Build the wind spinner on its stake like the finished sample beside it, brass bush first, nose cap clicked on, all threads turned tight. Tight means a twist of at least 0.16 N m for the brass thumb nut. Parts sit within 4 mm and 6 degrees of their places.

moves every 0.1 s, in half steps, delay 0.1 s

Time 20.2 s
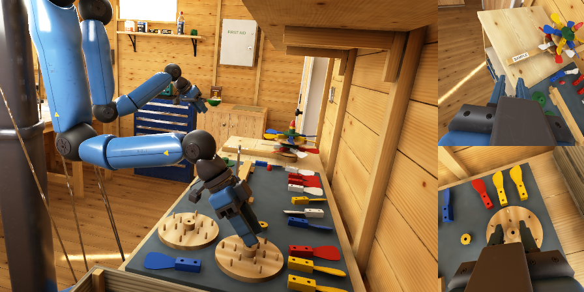C516 R526590389558579480467500406036e416552424 L486555591559573534564483425026e392553536

R500506500500508500500
R498512500500514500500
R496518500500518502500
R496524498500520502464
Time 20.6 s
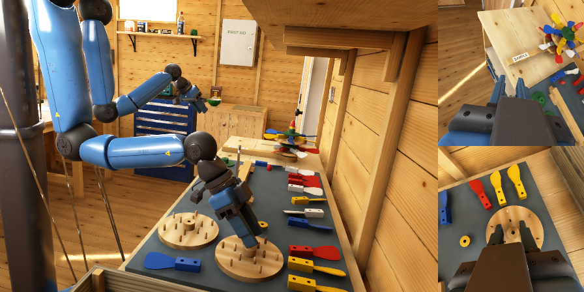C516 R526591389557579477462500408036e416552424 L486555591559573534564483425026e392553536

R498528500500512500500
R500528500
R500518500
hold
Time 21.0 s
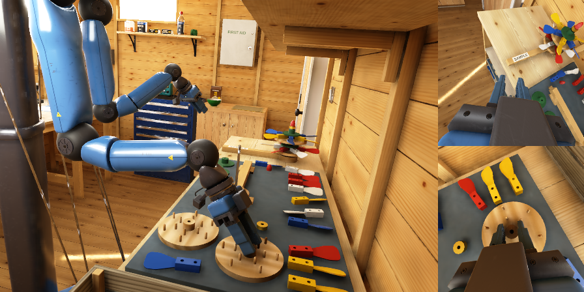C516 R526596388555579471453500412029e416552424 L486555591559573534564483425026e392553536

hold
hold
R498496500
R498476502
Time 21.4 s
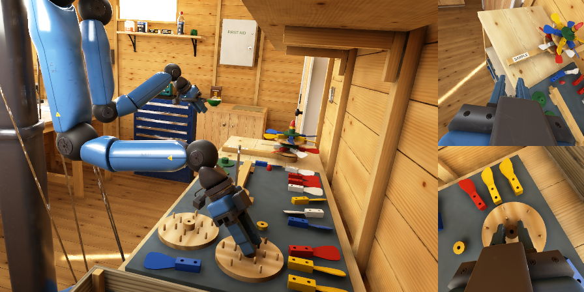C516 R526596389555578471453500412028e416552424 L486555591559573534564483425026e392553536

R503450518500490500500
R502436538500480500500
R501432554502472500500
R502434564502466500500
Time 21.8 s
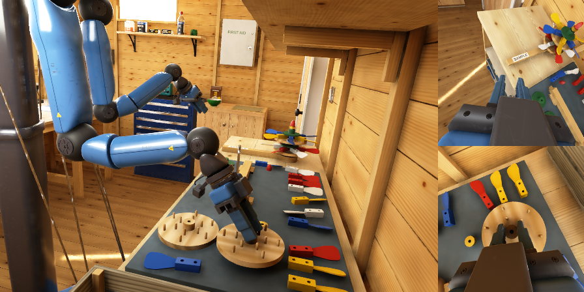C516 R526587393556579476460500408028e416552424 L486555591559573534564483425026e392553536

R502440566502464500500
R504442566504464500500
R502442566504464502500
R500442566502464500500
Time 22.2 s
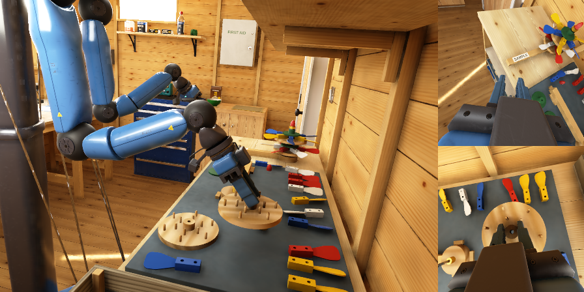C516 R526574407560579493485502401028e416552425 L486555591559573534564483425026e392553536

R498442568502464500500
R498444568502466500500
R498444566502466498500
R498446566504464498500
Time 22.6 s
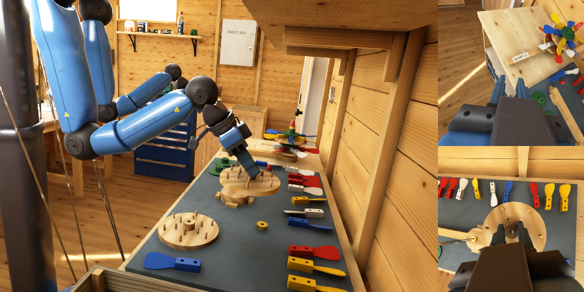C516 R526561422560580510512503401028e421552425 L486555591559573534564483425026e392553536

R498448566502464500500
R494454566500464500500
R492460569500464498500
R493466573500466496500
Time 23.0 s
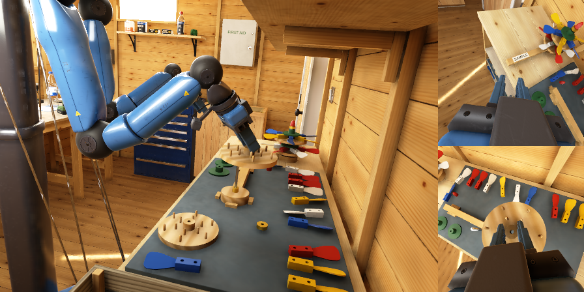C516 R525550437555579526538504408028e428550425 L486555591559573534564483425026e392553536

R489472577500466496500
R489478579498466498500
R489488573498468498500
R490496561498472498500
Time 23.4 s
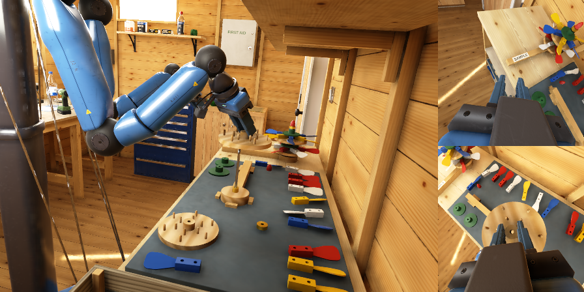C516 R523544453548578539561502421028e433549428 L486555591559573534564483425026e392553536

R493508541500482500500
R495518522500490500500
R499514508
hold
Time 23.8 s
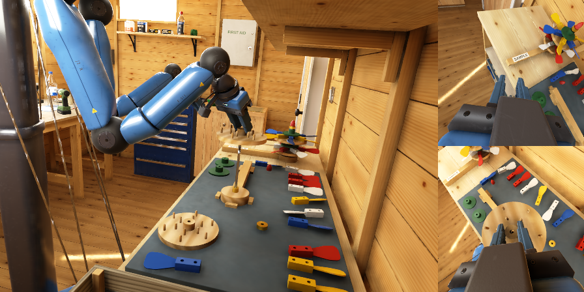C516 R522546463542578545573501431028e434548430 L486555591559573534564483425026e392553536

hold
hold
R498512500500496500500
R496524500498494500500
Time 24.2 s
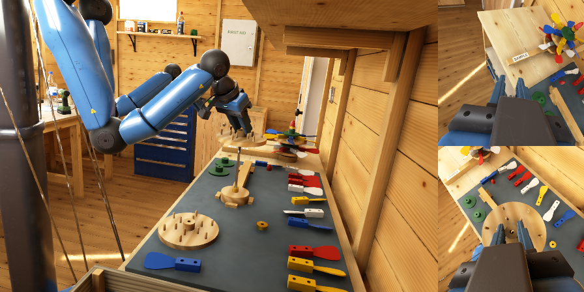C516 R522547464542578546573500432028e434549430 L486555591559573534564483425026e392553536

R496524500498496500500
R498520500500498500500
R498524500
R500528500
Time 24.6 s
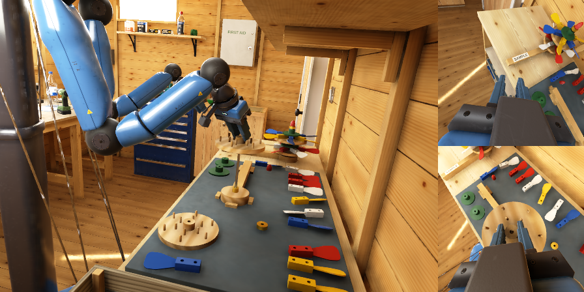C516 R521552464541579546575500434028e431549429 L486555591559573534564483425026e392553536

R500524500496500504500
R502516502492500506500
R502510502494500504500
R500506500
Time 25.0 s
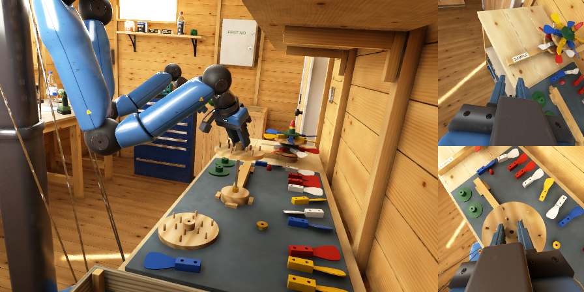C516 R522557464538581544575500434028e431550430 L486555591559573534564483425026e392553536

R498504498504500498500
R498502498508500494500
R498500498509500489500
R498498496507500492500
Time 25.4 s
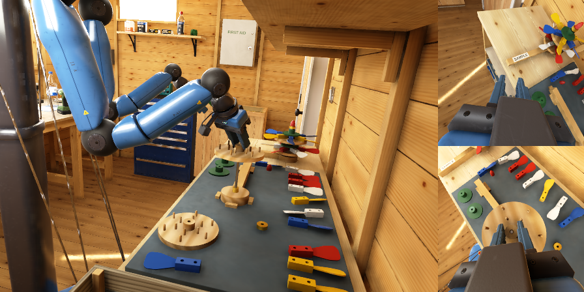C516 R521558464541579547575500434028e429550429 L486555591559573534564483425026e392553536

R498498498502500498500
R500500500494500504500
R500500502494500506500
hold
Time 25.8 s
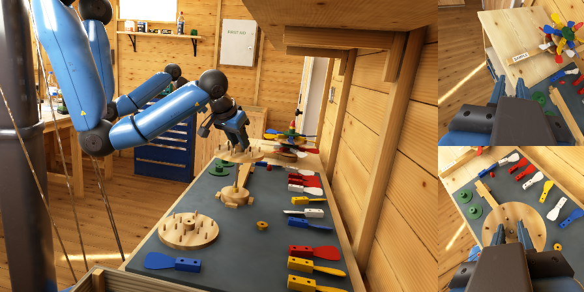C516 R521558463541578547575500434028e427550429 L486555591559573534564483425026e392553536

hold
hold
R500508500
R500522500
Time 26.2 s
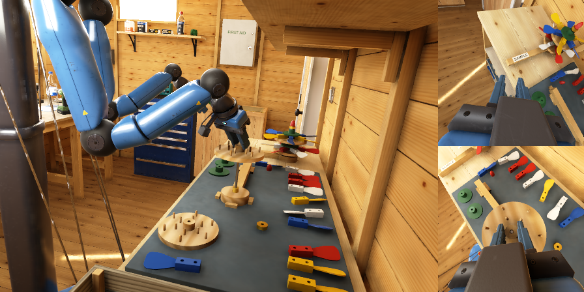C516 R521558464540579546575500434028e428550429 L486555591559573534564483425026e392553536

R498536500
R500544500
R500550500
R500554500
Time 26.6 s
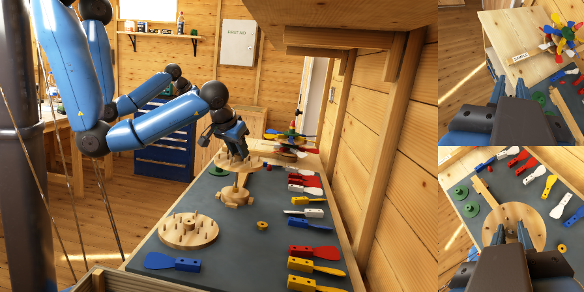C516 R521567464540579546575501434028e425551429 L486555591559573534564483425026e392553536

R498558500
R498558500
R500548500
R500540500
